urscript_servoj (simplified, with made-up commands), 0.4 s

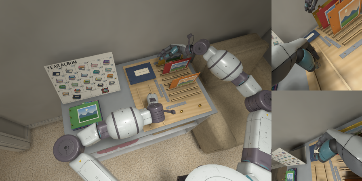R joints 129 41 -80 76 114 -55 71, 941 -72 212, -17 91 -37, 85 -5 -52, 13, tips 21 41 153, 30 74 154, 6 75 154. L joints 136 44 -93 128 58 -82 84, 673 50 62, 1 -1 -100, -100 7 -1, 12, tips 22 -42 153, 30 -74 155, 6 -75 154. Torso joints 241. Base. Camera 320 239 1080, 43 -9 -90, -22 -98 0
right: servoj([2.2475, 0.7079, -1.3878, 1.3205, 1.9881, -0.9517, 1.2417])
right: rq_move(228)
right: set_thumb([0.021, 0.041, 0.153])
right: set_index([0.030, 0.074, 0.154])
right: set_middle([0.006, 0.075, 0.154])
left: servoj([2.3650, 0.7628, -1.6273, 2.2364, 1.0093, -1.4360, 1.4623])
left: rq_move(228)
left: set_thumb([0.022, -0.042, 0.153])
left: set_index([0.030, -0.074, 0.155])
left: set_middle([0.006, -0.075, 0.154])
set_torso([0.241])
set_base([0.000, 0.000, 0.0000])

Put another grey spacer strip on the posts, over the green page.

right: servoj([2.1880, 0.7539, -1.2603, 1.1830, 2.0868, -0.9574, 0.8932])
right: set_thumb([0.022, 0.041, 0.153])
left: servoj([2.3522, 0.4975, -1.6305, 2.1533, 0.9999, -1.5865, 1.7017])
left: rq_move(227)
left: set_thumb([0.022, -0.041, 0.153])
